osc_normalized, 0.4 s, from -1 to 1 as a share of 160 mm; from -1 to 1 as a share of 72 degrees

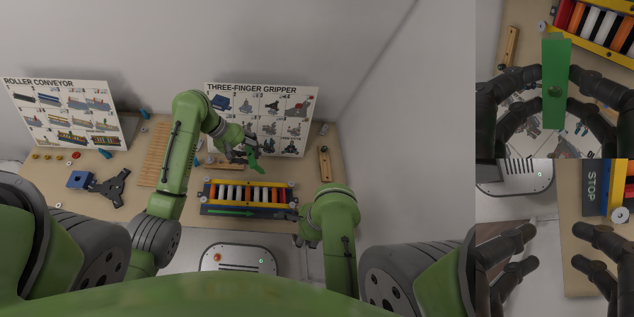R 219 -185 147, 0 0 -100, 100 -5 0, 33, tips 18 -24 147, 18 24 147, -18 25 147, -18 -24 147. L 424 -16 222, -2 -60 -80, -31 77 -56, 18, tips 18 17 145, 18 -17 145, -18 -17 145, -18 17 145. Base. Camera 100 -4 801, 47 4 -88, 8 -100 -1

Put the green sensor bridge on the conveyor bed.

[-0.009, 0.020, 0.006, -0.003, -0.002, 0.000, 0.47, 0.000, 0.000, 0.000, 0.000, 0.000, 0.000, 0.000, 0.000, 0.000, 0.000, 0.000, 0.000, -0.010, 0.019, 0.005, -0.002, -0.001, 0.000, 0.95, 0.000, 0.000, 0.000, 0.000, 0.000, 0.000, 0.000, 0.000, 0.000, 0.000, 0.000, 0.000, -0.002, 0.005, 0.000]
